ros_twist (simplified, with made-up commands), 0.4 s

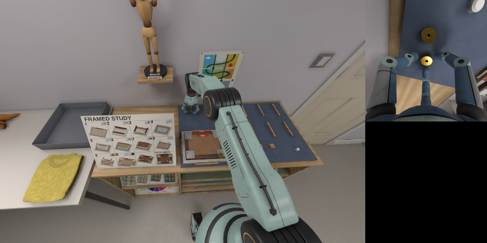R 672 105 33, -1 0 -100, -98 18 1, 38, tips 0 -27 146, 23 14 146, -24 13 146. Base. Camera 44 205 737, 60 -4 -80, -7 -100 0

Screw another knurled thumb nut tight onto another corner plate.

twist: {linear: {x: 0.000, y: 0.001, z: -0.011}, angular: {x: 0.00, y: 0.00, z: 0.01}}
gripper: {position: 0.022}
thumb: {thumb_x: 0.000, thumb_y: 0.016, thumb_z: 0.000}
index: {index_x: -0.016, index_y: -0.009, index_z: -0.003}
middle: {middle_x: 0.017, middle_y: -0.009, middle_z: -0.003}
cmd_vel: {linear: {x: 0.000, y: 0.000}, angular: {z: 0.000}}
